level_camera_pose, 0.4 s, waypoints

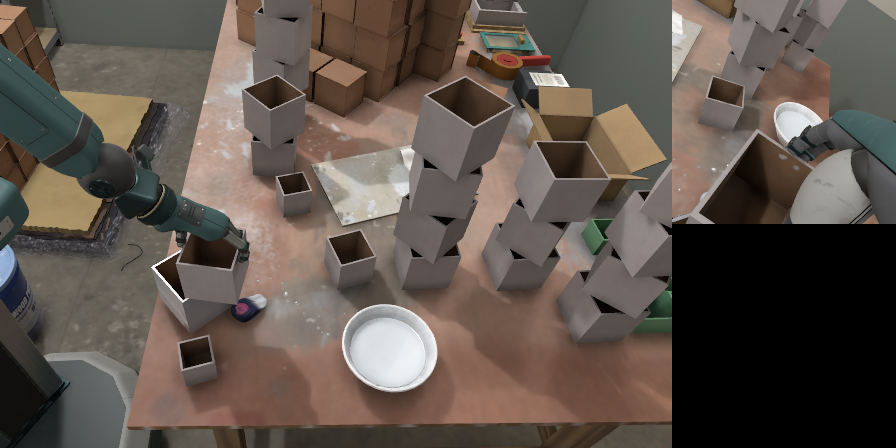R -161 686 550, 0 98 19, 99 2 -12, 91, tips 15 -6 124, 21 100 125, 4 100 125. Base. Camera 1709, 6 74 67, 100 -8 0
R460671387500598519599502488091t500500500i500500500m500500500 B500500500

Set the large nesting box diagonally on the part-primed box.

R446672398498598519600503499076t501534501i500478502m500488500
